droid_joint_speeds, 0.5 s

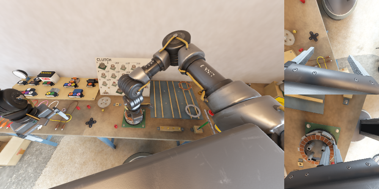R joints 95 3 -112 118 -68 -6 109, 376 -47 82, 0 0 -100, -100 -8 0, 13. L joints 123 52 -127 135 -70 7 -150, 386 344 192, 0 0 -100, -68 74 0, 110. Torso joints 754. Base. Head -15 51. Camera 123 -20 640, 60 -16 -78, -26 -96 0

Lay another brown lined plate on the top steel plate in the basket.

[0.00, 0.00, 0.00, -0.01, 0.00, 0.01, 0.02, 0.74, 0.00, 0.00, 0.00, -0.01, 0.00, 0.00, 0.00, 0.00, 0.000, 0.000, 0.000, 0.000, 0.00, 0.00]
